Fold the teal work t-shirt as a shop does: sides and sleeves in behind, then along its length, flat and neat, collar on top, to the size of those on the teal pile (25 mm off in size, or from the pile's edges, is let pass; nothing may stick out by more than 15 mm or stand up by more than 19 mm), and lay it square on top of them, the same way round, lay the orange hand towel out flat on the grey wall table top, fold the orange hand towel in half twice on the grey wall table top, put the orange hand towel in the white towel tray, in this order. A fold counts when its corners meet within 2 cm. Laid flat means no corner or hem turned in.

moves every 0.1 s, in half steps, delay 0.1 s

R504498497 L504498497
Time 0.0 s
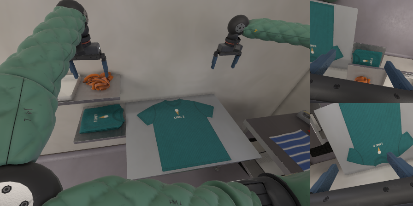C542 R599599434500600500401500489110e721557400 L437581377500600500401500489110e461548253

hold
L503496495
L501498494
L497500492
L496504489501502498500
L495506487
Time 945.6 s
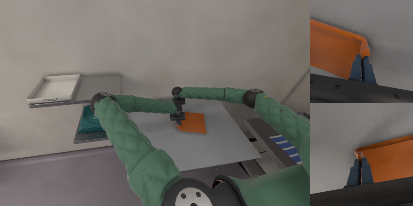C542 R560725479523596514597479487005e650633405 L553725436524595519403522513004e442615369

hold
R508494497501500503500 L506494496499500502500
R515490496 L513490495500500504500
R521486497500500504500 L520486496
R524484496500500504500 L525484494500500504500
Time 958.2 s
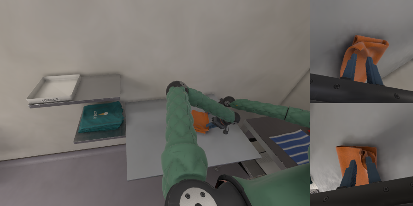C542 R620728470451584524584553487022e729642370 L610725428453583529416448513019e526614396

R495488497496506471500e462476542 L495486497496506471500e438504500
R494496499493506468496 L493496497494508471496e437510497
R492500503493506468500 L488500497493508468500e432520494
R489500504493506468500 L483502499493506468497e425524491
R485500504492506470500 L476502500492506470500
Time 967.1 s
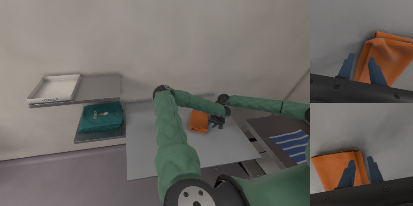C542 R626732468481597518593523472028e725637376 L617731434486597520406481528033e514621395

R485504504506500516500 L486506516506500516500
R491508500506500516500 L492512507506500516500
R495516496504500515500 L496516503505500513500
R498516499504500511500 L498520499503500508500
R496514498503500508500 L497520496502500505500
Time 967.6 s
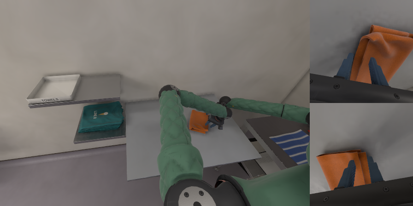C542 R624736468469593521589536473028e727641373 L616735437474594523409468527036e522622395

R496512498e486512507 L496516498
R497508496501500503500 L496510498
R497504496 L497506496502500501500
R499502497 L499504497
hold
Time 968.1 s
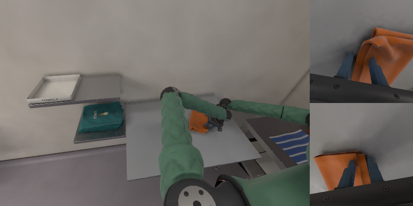C542 R624739468466592522588539473028e727642372 L615738437473593524410466527036e523624395

hold
hold
L495496497500500504494
R499496497502500501497 L494496499501500507490
R496496498503500504500 L494496499503500508500e525502499
R496496498502500505500 L494494499
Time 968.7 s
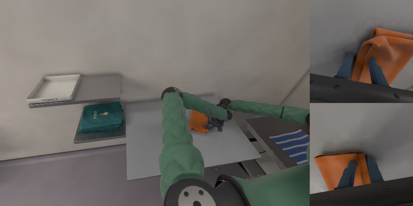C542 R624739468466591523588540474025e727642372 L615739437470592524411463527036e526623395

R495496497499500497500 L496494498500500496500
R496494498497500488496 L496496498495500487500
R494494499495500482500 L495496497493500481496
R496494498493500481500 L495494497494500480500
R497494496495500482500 L496494498495500482500
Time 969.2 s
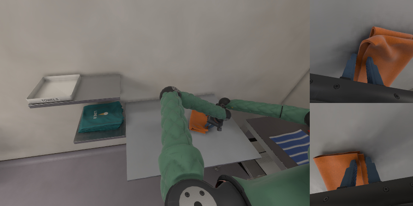C542 R624738469472594521590533473021e724641375 L614738437477595522408471528023e518624395

R499494497496500485500 L501494498498500486500
L501496498
R499496497 L499496497499500497500
hold
hold
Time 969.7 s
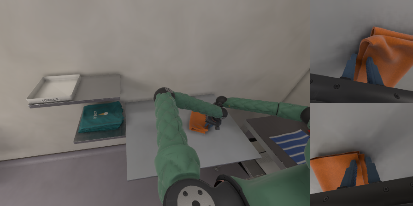C542 R624738469480596518593525472021e722640377 L614737437485597520406479528023e514625394

hold
hold
R497498496
R495498496
hold
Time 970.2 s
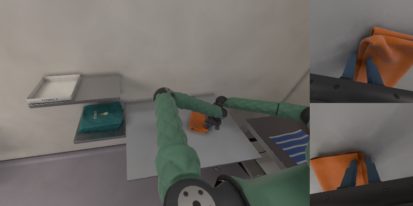C542 R623738469480596518593525472021e721640377 L614737437485597520406480528023e514625394

hold
hold
R496496498499500493496 L496496498499500493496
R496494500497500488492 L496496498497500488490
R492494498496500485500 L492496498496500489500e486514496
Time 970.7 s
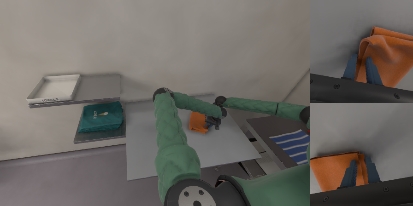C542 R623738469484597517594521472021e719639379 L614737437489598519405484528013e511626394

R494494499496500485490 L492498498498500490494e488512497
R494494499497500488493 L491496500499500493494
R496496500497500492494 L494498499498500495495
R496496500498500495500 L496496498
L496496498
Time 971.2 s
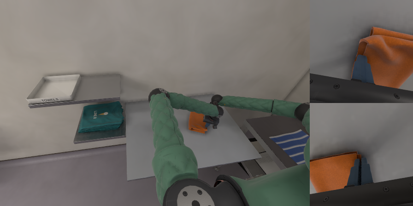C542 R622737469493599514595511472003e715638382 L612737438495598517405490529000e507626393

L496496498
R497496496
hold
hold
hold
hold
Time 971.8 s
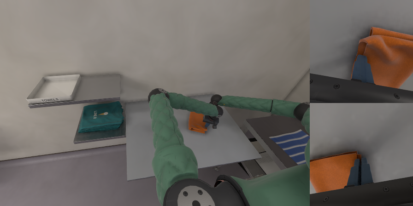C542 R621737469493599514595511472003e715638383 L612737438495598517405490529000e507626393

hold
hold
R501496498
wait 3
L499490497500504500500
L499484497500506500510
L500476496499512502508
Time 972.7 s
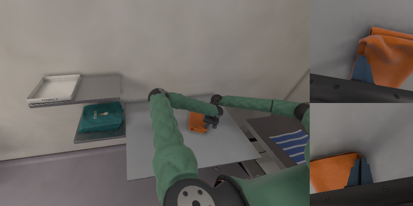C542 R622737469493599514595511472003e715638383 L612736438495598517405490531000e506625394

L501470494499516502512
L500468491500522504500
L498472490499528506511e512484503
L500478487499534506500e512484503
L499480488499536506505e510488502
